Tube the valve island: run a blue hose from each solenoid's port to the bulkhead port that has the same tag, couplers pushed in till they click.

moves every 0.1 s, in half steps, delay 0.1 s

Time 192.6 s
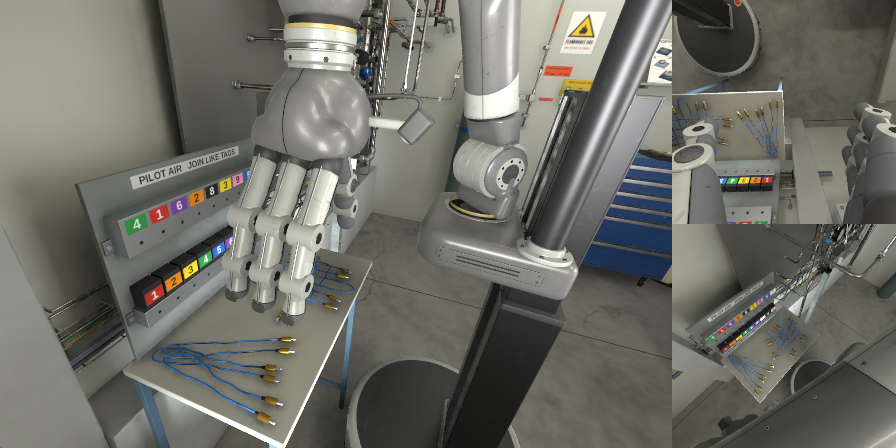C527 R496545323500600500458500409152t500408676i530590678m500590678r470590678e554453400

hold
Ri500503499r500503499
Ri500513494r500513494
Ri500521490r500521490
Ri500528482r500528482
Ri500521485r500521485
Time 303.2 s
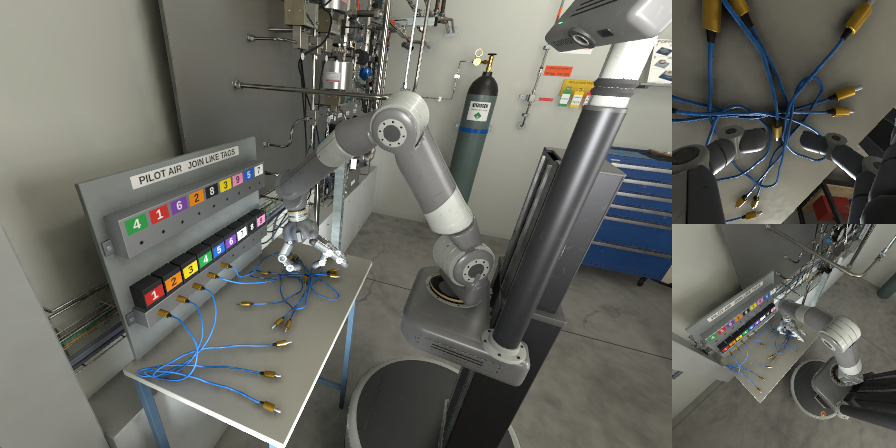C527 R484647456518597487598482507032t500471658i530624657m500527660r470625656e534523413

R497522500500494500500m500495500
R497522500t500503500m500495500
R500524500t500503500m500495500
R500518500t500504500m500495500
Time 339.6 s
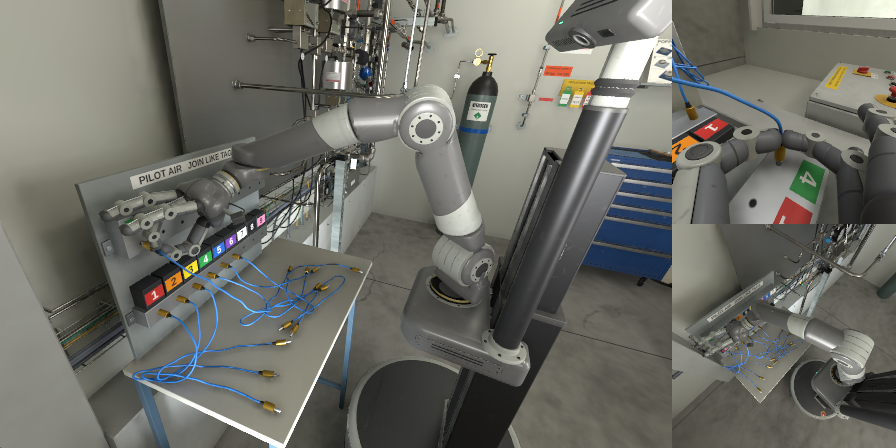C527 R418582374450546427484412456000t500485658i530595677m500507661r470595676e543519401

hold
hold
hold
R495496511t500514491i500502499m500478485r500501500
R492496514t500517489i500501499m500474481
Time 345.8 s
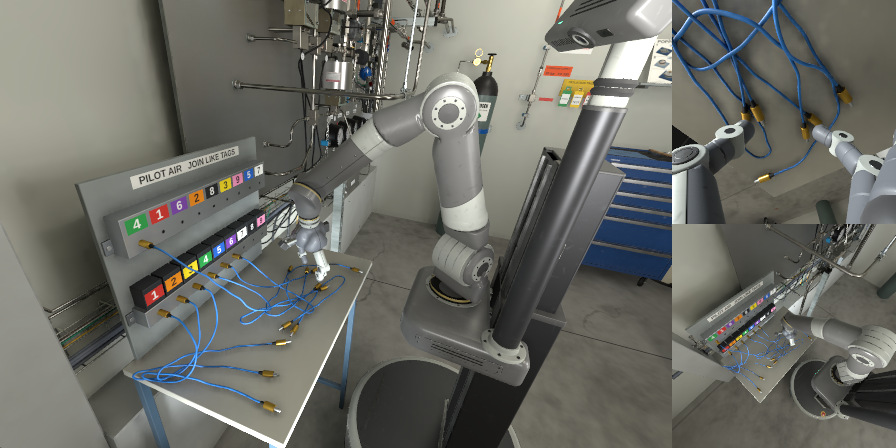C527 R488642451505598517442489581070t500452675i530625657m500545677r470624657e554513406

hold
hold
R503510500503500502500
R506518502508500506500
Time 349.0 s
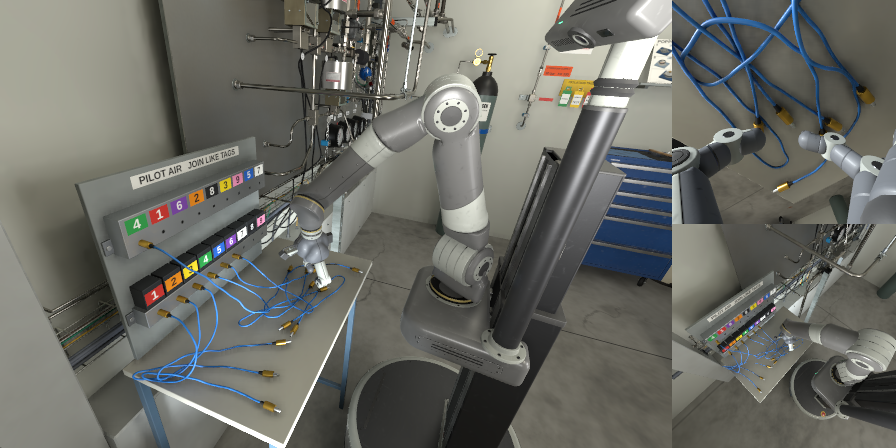C527 R491647445506598518451487586033t500468657i530625657m500524660r470624657e554513403

R510508480497506498500t500505501m500495499
R510508483497506498500t500509501
R509506487497504498500t500502500i500499501m500497499
R508504489497504498500t500506497i500495504m500489495r500497502
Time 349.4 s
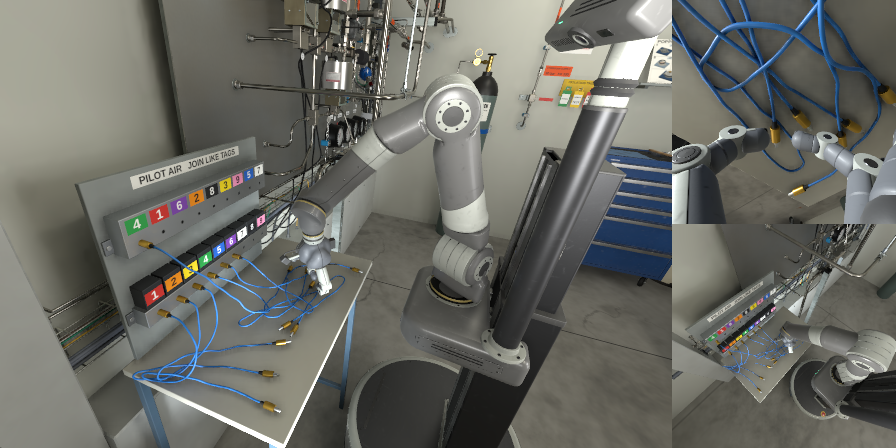C527 R494649440508599515455490589021t500474658i530625657m500518660r470624657e555513402

R506504492t500504500i500500501m500499501r500500499
R504506495i500501499r500501499
R502512497t500504501
R500520500t500501500i500501499m500499500
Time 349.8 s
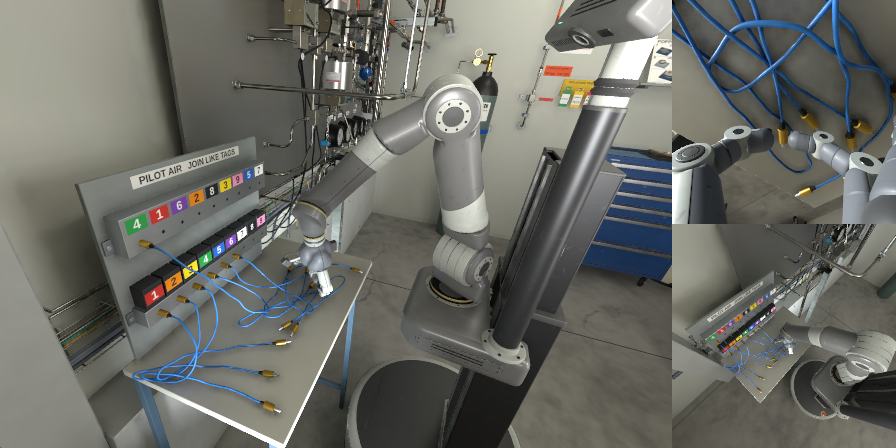C527 R495651439509599514456491589015t500478658i530624657m500516660r470625657e554514402

R500522500t500506497i500495504m500489494r500495505
R500518500t500502500i500501500m500501500r500499500
R501510498m500503501
R501506496t500500501
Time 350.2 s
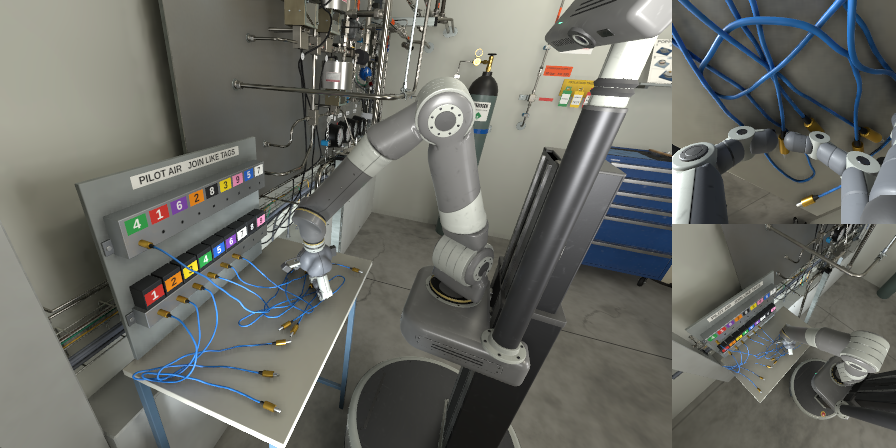C527 R495655439509599514456491589007t500481657i530623658m500512658r470622659e551515401

R502502494r500503497
R505500494r500503497
R505500494r500503497
R503500492
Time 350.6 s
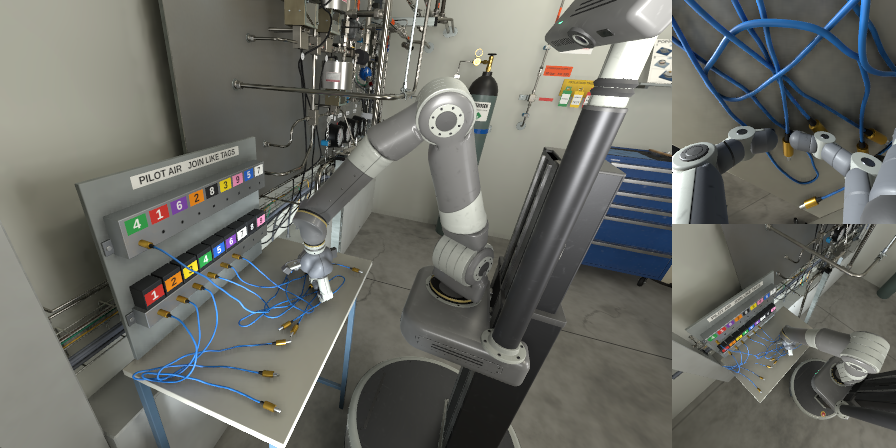C527 R495655437509599514456491589012t500481658i530625657m500516660r470619662e551515400

R504500491r500503497
R506500492r500503497
R502504497
R499508502
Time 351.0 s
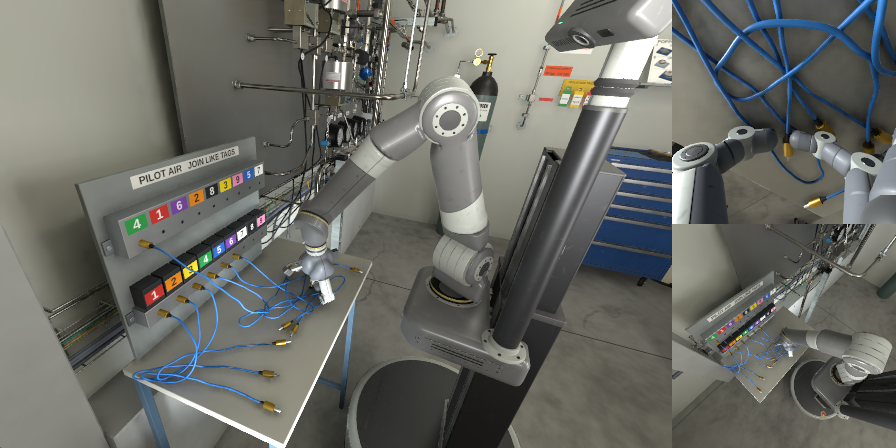C527 R496655436509599514456491589012t500481658i530625657m500516660r470616664e552514400

hold
Rr500506495
Rr500507494
R500502500r500508493
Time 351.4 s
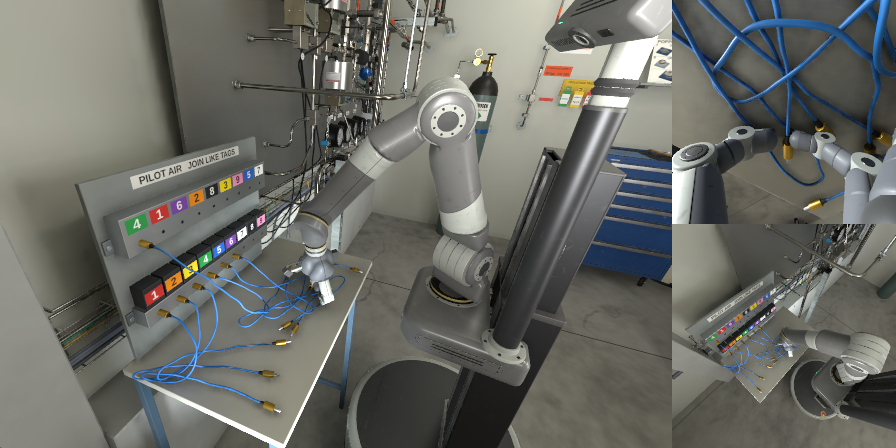C527 R496656436509599514456491589012t500481657i530625657m500516660r470617664e551515400

Rr500507493
Rt500500501r500506495
Rr500504497
hold
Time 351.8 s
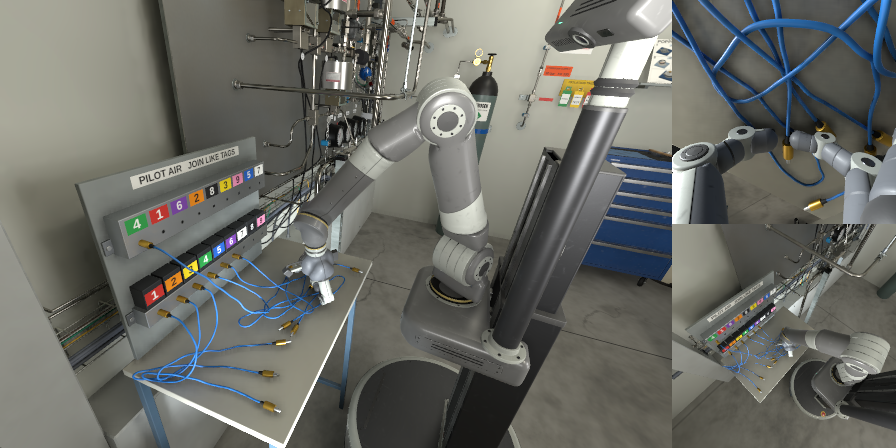C527 R496656436509599514456491589012t500481658i530625657m500517660r470621661e551515400

R500502500502506501500t500505500m500495500r500503497
R502502501505516504500
R502502501506516502500t500505500
R502502501504508501500t500504500m500495500
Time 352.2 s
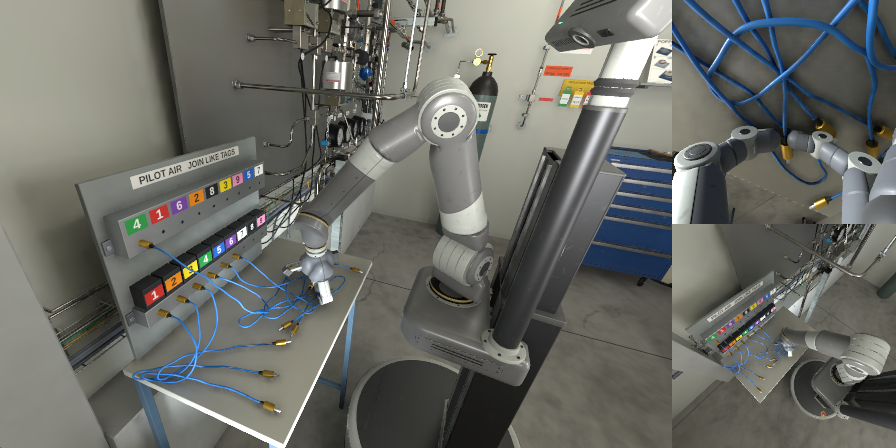C527 R496656436508598515463489592005t500484658i530625657m500513660r470624657e551515399

R500502500t500503500m500495500
Rt500503500m500495500
Rt500500499i500499501m500497499
Rt500503498i500496504m500494497r500496503
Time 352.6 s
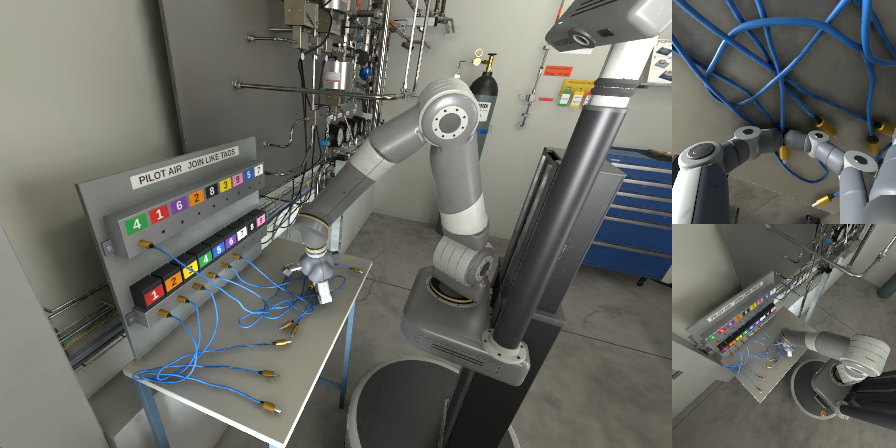C527 R496656436509598517464488593000t500487658i530625657m500510661r470625657e552515398

R500500500i500494505r500493506
R500496500i500494505r500493506
R500490500m500493496r500494505
R500482500t500504498i500494505r500492506
